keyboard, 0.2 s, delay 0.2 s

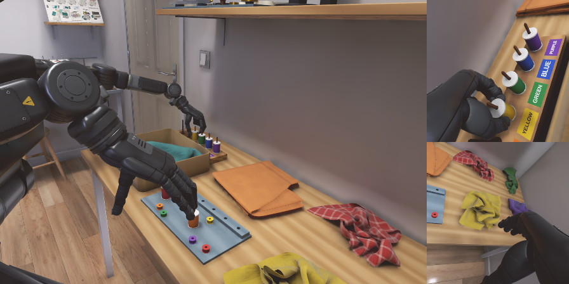R -91 288 406, 0 100 0, 99 0 13, 96, tips 15 -12 123, 21 106 124, 4 106 125, -13 107 122, -28 104 102. L -71 491 1294, 2 100 -3, -100 2 5, 24, tips 15 -26 125, 24 -65 126, 7 -65 126, -10 -42 59, -22 -41 53. Base. Camera 559, 1 38 92, 100 -3 0

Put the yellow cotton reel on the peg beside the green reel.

L> q1 thumb 0 5 1 index 0 -2 1 middle 0 -4 1
